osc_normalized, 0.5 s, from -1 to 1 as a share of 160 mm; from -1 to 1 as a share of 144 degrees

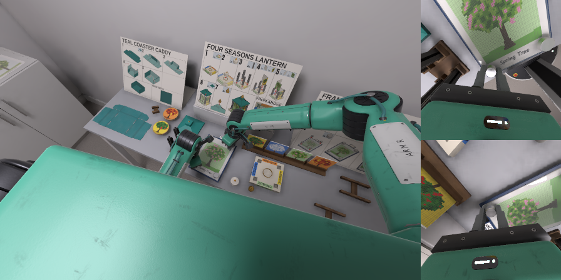R 521 16 41, 0 -1 -100, -86 51 0, 24. L 384 170 40, 0 0 -100, -79 -61 0, 24. Base. Camera 119 17 772, 48 13 -87, 26 -97 0

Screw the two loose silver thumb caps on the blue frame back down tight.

[0.003, 0.004, -0.001, -0.002, -0.003, -0.406, 1.00, 0.007, 0.006, -0.002, 0.000, 0.004, -0.416, 1.00, 0.000, 0.000, 0.000]
